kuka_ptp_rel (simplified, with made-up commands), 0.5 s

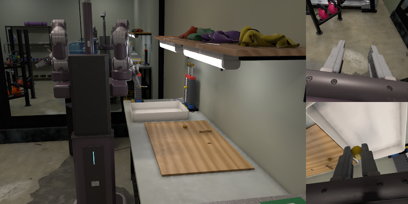R joints 9 -8 58 104 -43 37 133, 300 -321 248, -12 -40 -91, 97 -26 -1, 20. L joints 7 -1 53 86 95 -55 130, 461 422 392, 23 85 -48, 96 -27 -2, 46. Torso joints 875. Base. Camera -1709 -128 662, 95 -15 -26, -15 -99 0

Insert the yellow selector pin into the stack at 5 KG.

R: PTP_REL {A1 0.11, A2 0.15, A3 -0.33, A4 0.27, A5 -0.18, A6 -0.10, A7 0.09}
R: GRIP(1.3)
L: PTP_REL {A1 -0.06, A2 0.12, A3 -0.58, A4 0.63, A5 -0.10, A6 -0.03, A7 0.24}
SET_torso({t1 7.4})
